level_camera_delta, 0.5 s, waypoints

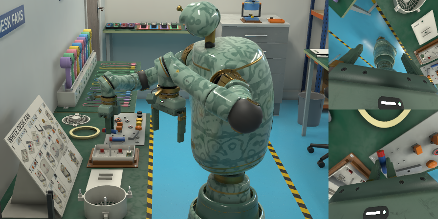R -220 759 1873, 1 100 0, 33 0 94, 17. L 17 565 1384, 0 100 1, -64 -1 77, 110. Base. Camera 807, 0 33 94, 100 -1 0

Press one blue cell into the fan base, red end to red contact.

R472491428501564500483 B500500500
